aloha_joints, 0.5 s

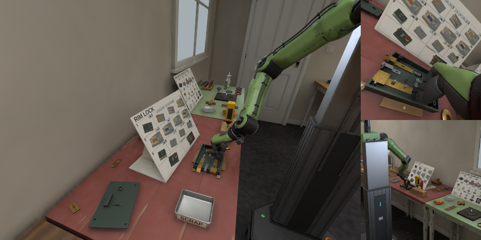R joints -37 38 84 -61 117, 123 -515 24, -4 3 -100, -13 -99 -3, 0, tips 14 38 125, 17 50 125, 7 45 64, -10 43 57. Torso joints 874. Base. Camera 812 -424 550, -82 -35 -45, -41 91 3
[-0.642, 0.668, 1.471, -1.065, 2.034, 0.00, 0.014, 0.038, 0.125, 0.017, 0.050, 0.125, 0.007, 0.045, 0.064, -0.010, 0.043, 0.057, 0.874, 0.000, 0.000, 0.000]

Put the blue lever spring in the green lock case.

[-0.635, 0.663, 1.453, -1.047, 2.029, 0.00, 0.016, 0.049, 0.121, 0.018, 0.045, 0.123, 0.007, 0.045, 0.064, -0.010, 0.043, 0.057, 0.874, 0.000, 0.000, 0.000]
